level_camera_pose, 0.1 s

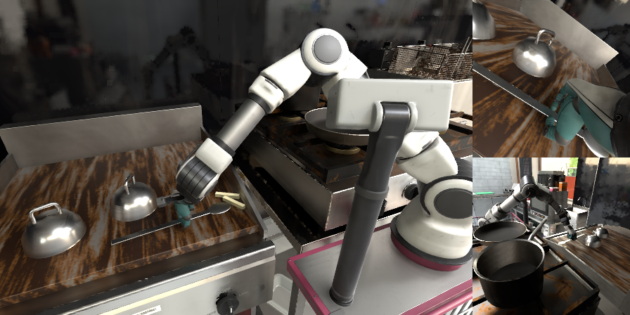R -157 500 562, -3 100 -2, -45 0 89, 6, tips 18 32 107, 18 60 108, 6 45 64, -10 42 57. Camera 497, 0 46 89, 100 1 0
R461625390497600498455500589006t500500500i500500500m500500500r500500500

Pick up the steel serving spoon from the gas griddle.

R460623391495600498455499589000t501509495i502490494m500500499
